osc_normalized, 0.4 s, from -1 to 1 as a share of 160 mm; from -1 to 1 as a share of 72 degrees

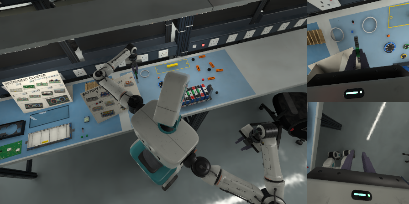R 331 -337 1063, 1 0 -100, -25 -97 0, 33. L 315 592 929, 0 0 -100, 86 -51 0, 14. Base. Camera -169 -176 2004, 32 37 -87, 72 -69 -3

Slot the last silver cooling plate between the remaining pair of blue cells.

[0.000, 0.000, 0.000, 0.000, 0.000, 0.000, 0.48, 0.357, -0.458, 0.058, 0.003, 0.001, 0.001, 0.90, 0.000, 0.000, 0.000]
